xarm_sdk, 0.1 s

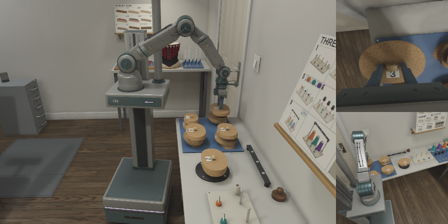R -10 551 110, 0 -1 -100, 99 13 0, 44. Base. Camera 1455 407 740, -90 -12 -42, -12 99 -2
arm.set_servo_cartesian([-9.8, 550.8, 110.0, -179.7, 0.3, 97.6])
arm.set_gripper_position(341)
base.move(0.0, 0.0, 0.0)

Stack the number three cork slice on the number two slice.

arm.set_servo_cartesian([-9.7, 550.7, 108.3, -179.7, 0.2, 97.7])
base.move(-0.1, 0.0, 0.0)
